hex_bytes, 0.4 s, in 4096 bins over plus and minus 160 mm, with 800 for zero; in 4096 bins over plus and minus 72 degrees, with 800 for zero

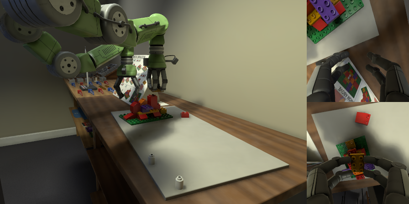R 12 147 828, 0 100 0, 24 0 -97, 26, tips 18 -22 130, 18 20 130, -18 20 130, -18 -21 130. L -124 193 964, 0 100 0, -100 0 7, 42, tips 18 29 147, 18 -29 146, -18 -29 146, -18 28 146. Base. Camera 1018, 0 23 97, 100 0 0

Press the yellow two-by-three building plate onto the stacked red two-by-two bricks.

79275188D7FE80D678E947FF81A7F48007D97E78007DA7F38008277E7800800800800800800A9E800800800800800800800800800800800800800800800
